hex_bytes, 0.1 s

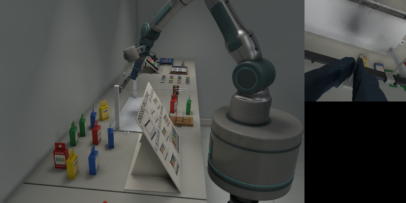R -94 383 1424, -35 94 5, -12 1 -99, 3. Base. Camera 611, 0 34 94, 100 -1 0

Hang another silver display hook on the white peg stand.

802802806800800800FFF800800800
